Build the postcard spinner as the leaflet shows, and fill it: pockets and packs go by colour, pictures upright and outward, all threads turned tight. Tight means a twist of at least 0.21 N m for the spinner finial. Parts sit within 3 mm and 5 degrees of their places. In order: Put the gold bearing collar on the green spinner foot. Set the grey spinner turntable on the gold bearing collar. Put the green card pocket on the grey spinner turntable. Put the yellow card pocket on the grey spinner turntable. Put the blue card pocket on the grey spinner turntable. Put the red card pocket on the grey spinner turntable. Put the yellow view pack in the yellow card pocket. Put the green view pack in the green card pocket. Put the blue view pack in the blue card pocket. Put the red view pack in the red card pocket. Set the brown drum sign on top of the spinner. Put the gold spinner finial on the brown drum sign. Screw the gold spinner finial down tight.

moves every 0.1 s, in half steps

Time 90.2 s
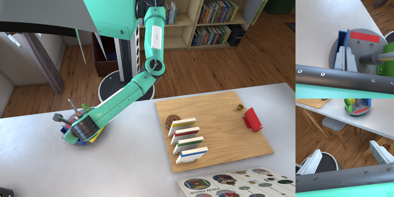C554 R343635441569551449439503421110e312662543 L416672328441576527542501591002e507629385

hold
L508500499498488500500
L514500496498476500500
L523500493500464500500
L529500490500454500500
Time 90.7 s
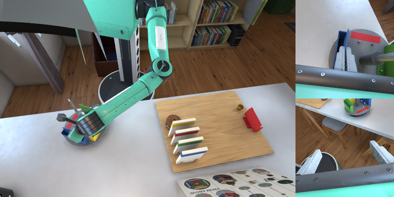C554 R343635440569551449439503421110e312662543 L418672326436576515524501597002e516631386

L535502492500442498500e588498511
L542502495500432498500
L546502498500426498500
L547502504500426498500
L544502511500428498500
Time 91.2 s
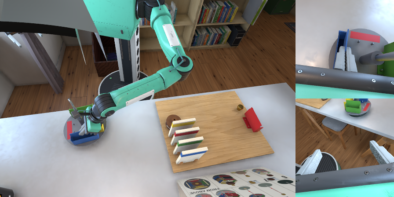C554 R343635441569551449439503421110e312662543 L429672326440575474462501592002e539627390

L542502515500430498500
L539502521502428498500
L537502524502428498500
L531502524500436498500
L525500523500446500500
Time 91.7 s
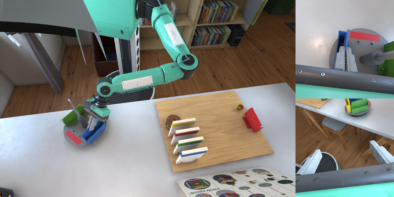C554 R343635441569551449439503421110e312662543 L437672331465575444416501554002e545627392

L516500518502460500500
L512500513502472498500
L507500509500484498500
hold
hold
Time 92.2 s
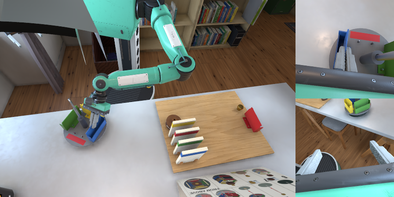C554 R343635440569551449439503421110e312662543 L439672333476575439408501538002e542629391

hold
L502500502502500500516
hold
hold
L502498500
L502490504
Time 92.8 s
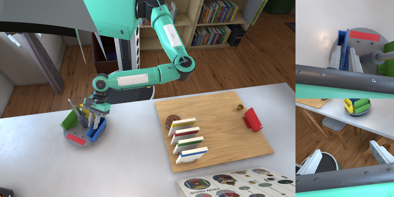C554 R343635440569551449439503421110e312662543 L439672333476576440408501538018e542629391

L505474511
L513452521
L520428530
L541426525498500500508
L577440504498496500500
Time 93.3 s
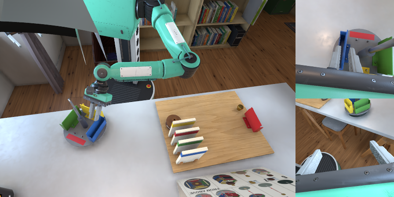C554 R343635441569551449439503421110e312662543 L443659338476575439408501538020e548623392

L607464485498494502500e583474536
L624478472496492502500e593478547
L629488470496492502500e592484555
L630490474496492500500e586488560
L632488475496490500500e580484562
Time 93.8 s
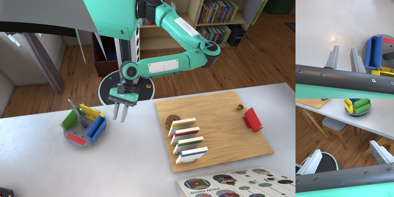C554 R343635440569551449439503421110e311662543 L475653332479573435405501532026e571618405

L630488480496490502500e577484567
L633488483496490502500e573482571
L634488489496492500500
L630488494496492500500
L632490495496490500500
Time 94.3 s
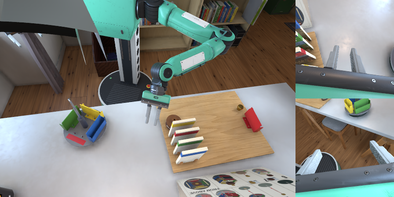C554 R343635440569551449439503421110e311662543 L510650329484571431403501524026e591613425

L631494500496490500500
L631494504496490500500
L630496510496492500500
L630498512496492500500
L633498516496490500500
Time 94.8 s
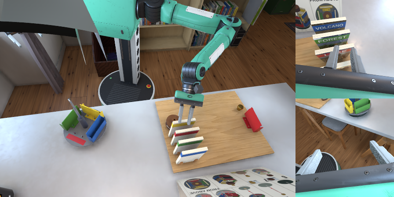C554 R343635440569551449439503421110e311662543 L544650330489568428401501516026e602608447

L632498522496490500500
L628502526494490501500
L629506530494490501500
L626512537496492500500e514480567
L624514539496492500500e510484565
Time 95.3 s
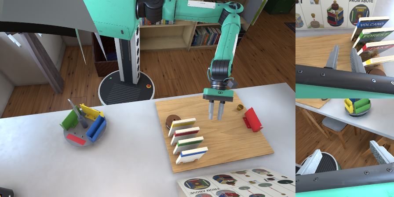C554 R343635440569551449439503421110e311662543 L579651337495565424400501507026e608601467

L622516541496492500500
L621518545496490500500
L621516549496490500500
L618516554496492500500
L618516558496492500500e500496550
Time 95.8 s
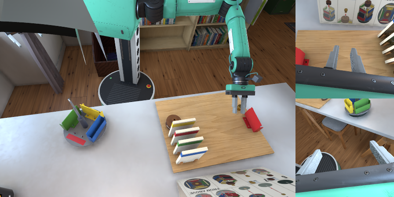C554 R343635440569551449439503421110e311662543 L611656350501562422400500499026e608596482

L614514558496492500500e500512550
L612514560496492499500e500522548
L604514560496492499500e500532544
L587512552498494500500
L559508535498496500500
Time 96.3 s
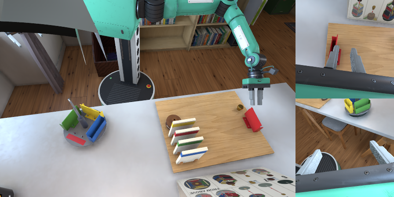C554 R344635440569551449439503421110e311662543 L639661365506559420400500492026e608602494

L533504520
hold
hold
hold
L498496502
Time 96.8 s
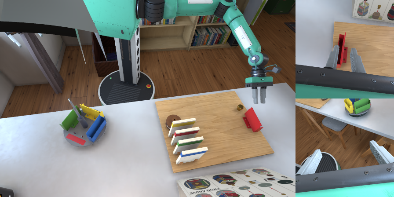C554 R343635440569551449439503421110e311662543 L643662367507559420400500491026e608604495

hold
L496496502
L494496503
hold
hold
hold
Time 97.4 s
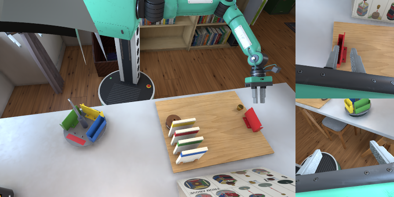C554 R343635440569551449439503421110e311662543 L643661367507559420400500491026e608604496

L501508492
L502520482
L502536468
L505548461
L503550457
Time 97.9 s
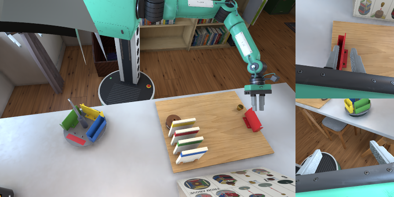C554 R343635440569551449439503421110e311662543 L644670360507559420400500491026e609607488

L503544463
L502534471
L501526480
L501516490
L500506496
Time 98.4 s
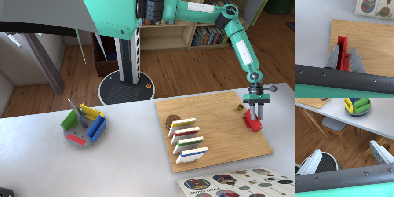C554 R344635440569551449439503421110e311662543 L644678353507559420400500491026e609610478

L498500500
hold
hold
L500498502500500500474
hold
L498496502
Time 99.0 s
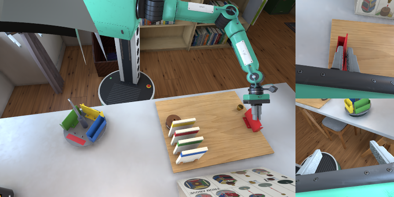C554 R344635440569551449439503421110e311662543 L644679353507559420400500491003e609610477

hold
hold
hold
L500480500
L498458500
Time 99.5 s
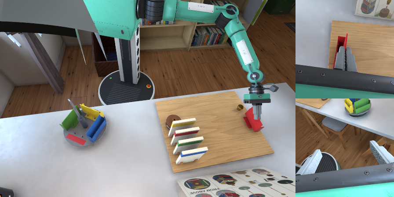C554 R344635440569551449439503421110e311662543 L644676353507559420400500491002e609610477

L492426499500502500500
L479402491498506500500e502480520
L444410471498514500500e500492504
L407430451500524500500
L390442441500528500500
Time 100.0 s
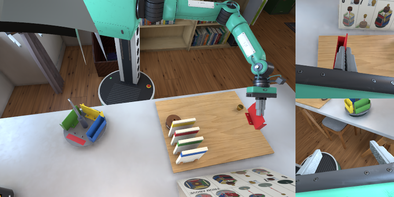C554 R343635440569551449439503421110e311662543 L630656345497559419400500504002e609606479

L386446442500530500500
L388446445498530500500
L387444448498530500500
L383442450500532500500
L383444452500532500500
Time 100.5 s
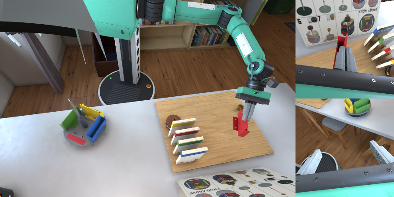C554 R344635440569551449439503421110e311662543 L601642330475559423405500531002e608605467

L382446456500530500500
L378450459498532500500
L376462461498532500500
L372474464500534502500
L369484468500534502500e473494427
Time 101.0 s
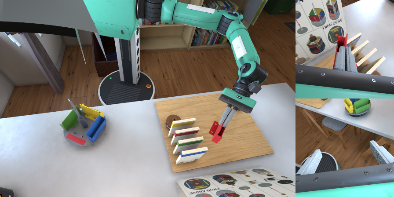C554 R343635440569551449439503421110e311662543 L568633319453559434418500558002e603605450

Re500496502 L368492472500534500500e471490427
L368496476500534500500e465492428
L367496480498534500500e463498426
L367498484498534500500e459500429
L368498488500534500500e453496427
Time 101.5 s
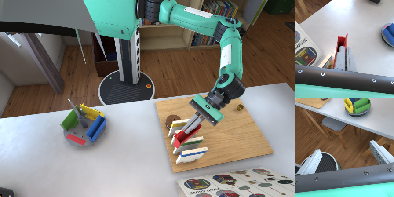C554 R343635440569551449439503421110e311662543 L532632312435559452440500580002e594603431

L366496493500534500500
L366498495500534500500
L367504499500534502500
L367506503500534502500
L368510508500534500500e431506434
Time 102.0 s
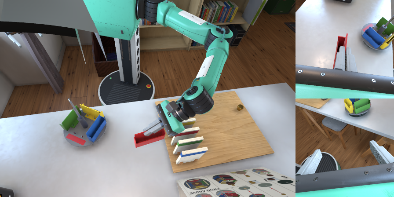C554 R343635440569551449439503421110e311662543 L497634311423559475468500595002e579604411

L369510512500534500500e426504437
L369512516500532500500e422506439
L372512520500532500500e416508442
L372510522498532500500
L372510526498532502500
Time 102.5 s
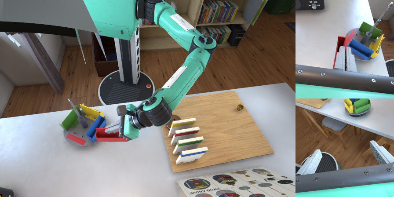C554 R343635440569551449439503421110e311662543 L462637315419559499498500600002e559606396

L373512530500532502500
L375512532500532500500
L373512536500532500500
L378514538500532500500e383506470
L384528539500530500500
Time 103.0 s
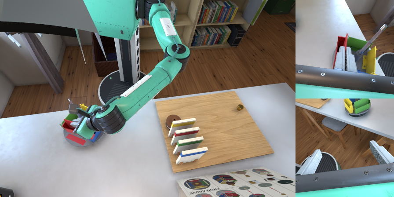C554 R343635440569551449439503421110e311662543 L428642323422559523528500596002e531609385

L398546535498526500500
L429576525500518502500
L460594515500510502500
L489582507500504500500
L500554504
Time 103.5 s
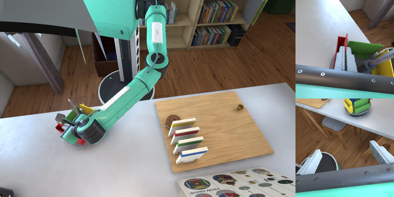C554 R343635440569551449439503421110e311662543 L414662327426559532540500592002e511619383

L504522501
L502506502
hold
hold
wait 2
L504498501
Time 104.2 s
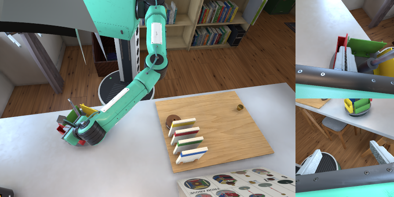C554 R343635440569551449439503421110e311662543 L414664327426559532540500592002e511621384

L506498501
hold
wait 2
L504500503
L504502503498498500500
L507506505498494502500
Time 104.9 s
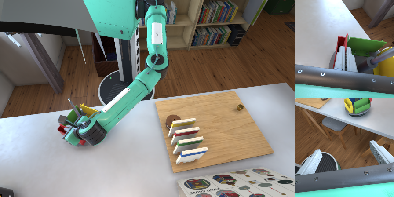C554 R343635440569551449439503421110e311662543 L414664327426559531539500592002e512621384

L507508505500494502500
L505508505500496502500
L502508504500498500500
L502508502
L502508500
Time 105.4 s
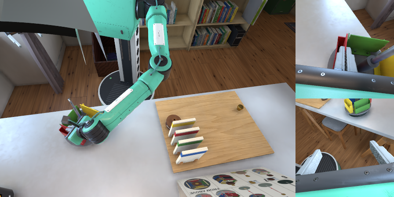C554 R343635440569551449439503421110e311662543 L415667328424558529536500593002e515623384

L502508502
L502508502
L502508502
L502508502
L502508502
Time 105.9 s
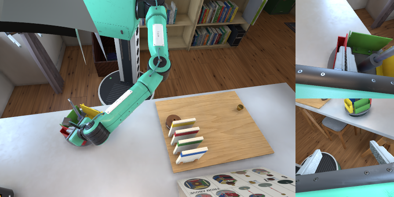C554 R343635440569551449439503421110e311662543 L415670328424558529536500593002e514625384

L502508502
L502506502
L502504502
L502498502
hold
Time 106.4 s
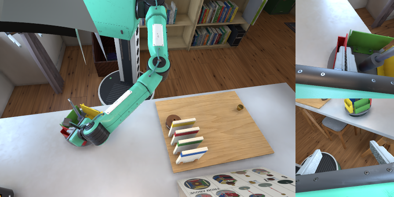C554 R343635441569551449439503421110e311662543 L415671328424559529536501593002e514625384

hold
hold
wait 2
L502498502500500500516
hold
hold
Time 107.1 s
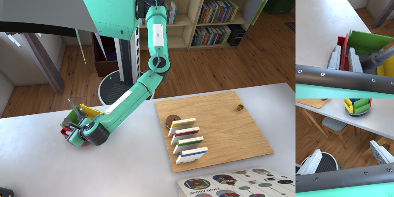C554 R343635440569551449439503421110e311662543 L415671327424559529536500593018e514625384

hold
L506494501
L514482498
L525466493
L543446487
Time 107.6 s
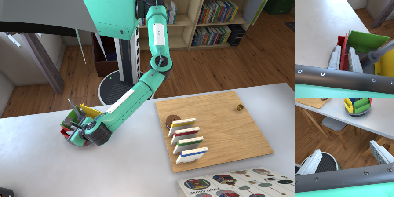C554 R343635440569551449439503421110e311662543 L418666326424559529536500593018e516623384

L561436486500498500514
L582442492500494500500
L601456499500492502500
L616470508500488502500
L623480513500486500500
